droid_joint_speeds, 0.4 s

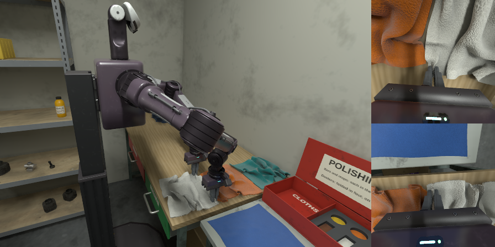R joints 59 71 -93 107 -61 -18 31, 361 -335 840, 0 0 -100, -100 -1 0, 5. L joints 76 -15 -114 69 -66 -5 86, 373 -132 843, 0 0 -100, -100 -2 0, 4. Torso joints 818. Base. Camera -65 -895 1441, 42 84 -34, 90 -43 3

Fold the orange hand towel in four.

[0.11, 0.08, 0.11, 0.15, -0.23, 0.06, 0.11, 1.00, 0.14, 0.09, 0.14, 0.21, -0.14, 0.02, 0.08, 0.99, 0.001, 0.000, 0.000, 0.000]
